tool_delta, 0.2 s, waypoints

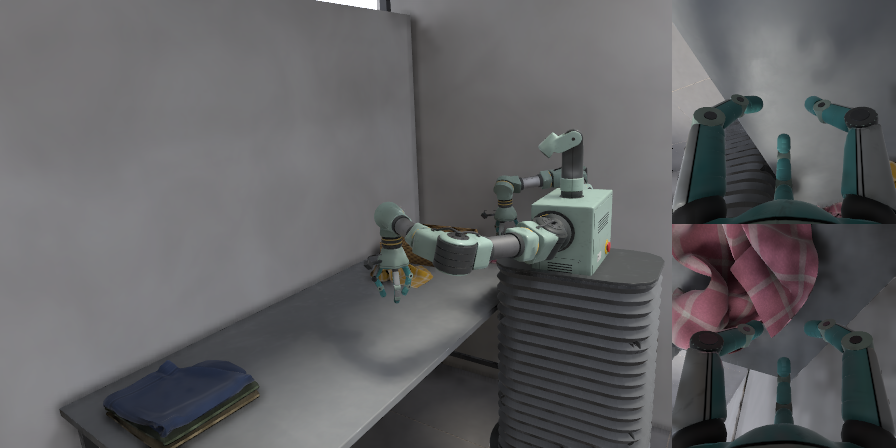R 700 629 2069, 5 100 7, 63 -8 77, 54, tips 0 -35 147, 30 17 147, -30 17 147. L 130 562 1371, 0 100 0, -89 0 46, 55, tips 0 35 147, 31 -18 146, -31 -18 146. Base. Camera 1492, -2 24 97, 100 8 0

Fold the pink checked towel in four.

R501500501499500505501t500500500i500500500m500500500 L500500500500500500499t500500500i500500500m500500500
